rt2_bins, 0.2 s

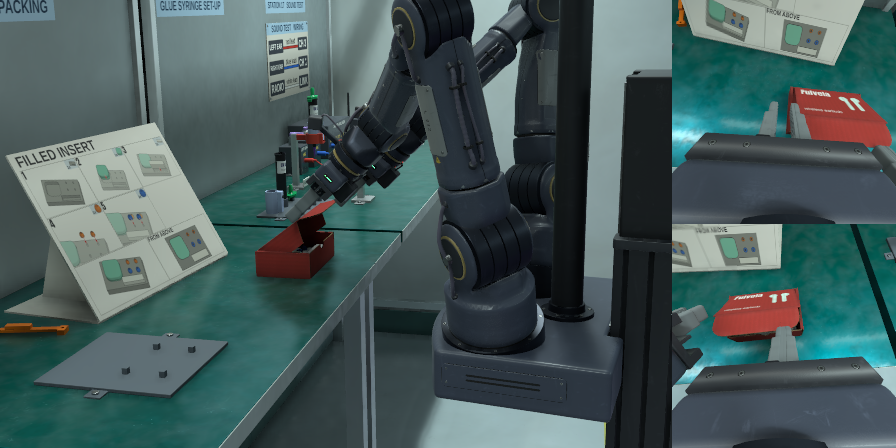R 404 -63 975, 70 8 -71, 11 -99 0, 0. L 431 81 977, 71 11 -69, 16 -99 1, 17. Base. Camera -254 1451 1321, 39 -89 -23, -92 -40 -3

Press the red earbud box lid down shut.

0 128 128 128 128 128 128 255 153 109 135 124 169 125 139 128 128 128
